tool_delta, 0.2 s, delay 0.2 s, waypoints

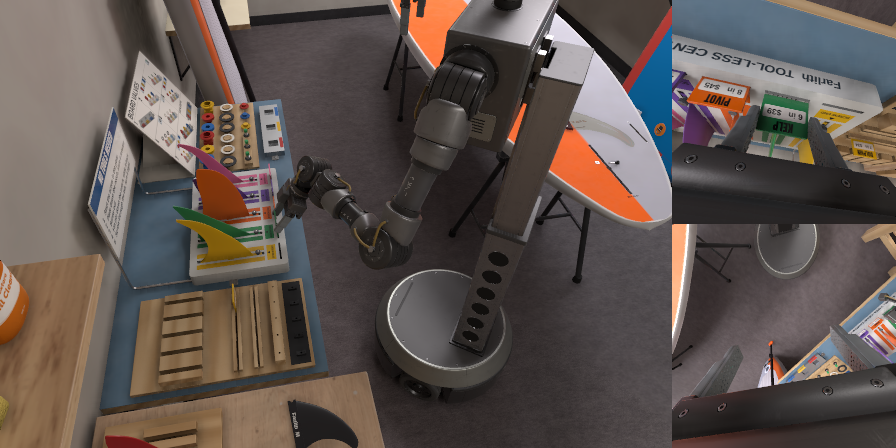R 201 598 1317, 0 100 0, -46 0 -89, 110. L -183 1034 988, -55 83 -10, 17 0 -99, 59. Base. Camera 1105, -1 73 68, 100 1 0

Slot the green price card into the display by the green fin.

R500500500 L506500508500501500496 B500500500
